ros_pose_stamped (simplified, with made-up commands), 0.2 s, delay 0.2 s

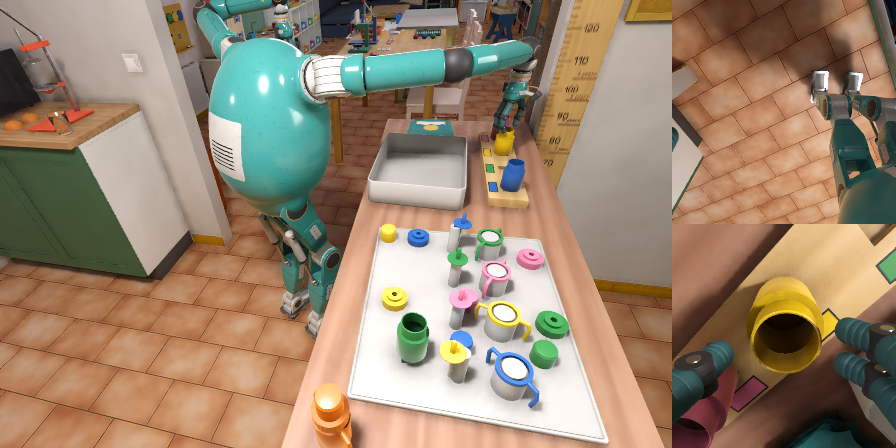R 537 -553 955, -1 1 -100, -98 21 1, 61, tips 0 -40 145, 12 38 146, -12 38 146. L 329 330 1099, 0 -1 -100, 0 -100 1, 126, tips 0 75 145, 12 -74 147, -12 -74 147. Base. Camera -692 -977 1475, 54 58 -61, 69 -72 -6
right_pose: {position: {x: 0.5371, y: -0.5532, z: 0.9555}, orientation: {x: 0.628, y: -0.778, z: -0.006, w: 0.004}}
right_gripper: {position: 0.0608}
right_thumb: {thumb_x: 0.0000, thumb_y: -0.0396, thumb_z: 0.1452}
right_index: {index_x: 0.0115, index_y: 0.0382, index_z: 0.1463}
right_middle: {middle_x: -0.0115, middle_y: 0.0384, middle_z: 0.1462}
left_pose: {position: {x: 0.3290, y: 0.3304, z: 1.0985}, orientation: {x: 1.000, y: 0.000, z: 0.000, w: 0.003}}
left_gripper: {position: 0.1261}
left_thumb: {thumb_x: 0.0000, thumb_y: 0.0751, thumb_z: 0.1454}
left_index: {index_x: 0.0115, index_y: -0.0740, index_z: 0.1466}
left_middle: {middle_x: -0.0115, middle_y: -0.0740, middle_z: 0.1466}
base: {forward: 0.0000, left: 0.0000, turn_left: 0.000}

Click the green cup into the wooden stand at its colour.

right_pose: {position: {x: 0.5370, y: -0.5531, z: 0.9770}, orientation: {x: 0.628, y: -0.778, z: -0.007, w: 0.004}}
right_gripper: {position: 0.0618}
right_thumb: {thumb_x: 0.0000, thumb_y: -0.0401, thumb_z: 0.1453}
right_index: {index_x: 0.0115, index_y: 0.0388, index_z: 0.1463}
right_middle: {middle_x: -0.0115, middle_y: 0.0390, middle_z: 0.1462}
left_pose: {position: {x: 0.3291, y: 0.3305, z: 1.0982}, orientation: {x: 1.000, y: 0.000, z: 0.000, w: 0.003}}
base: {forward: -0.0001, left: 0.0000, turn_left: 0.000}
